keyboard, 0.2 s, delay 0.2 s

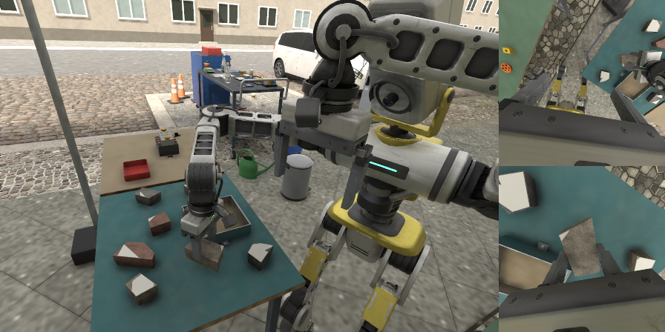R -90 497 468, 0 100 -1, -42 -1 -91, 51. L 106 209 335, 0 100 0, -73 0 68, 110. Base. Camera 582, 2 48 88, 100 -5 0

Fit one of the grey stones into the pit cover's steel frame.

R> d2 w39 e20 x10
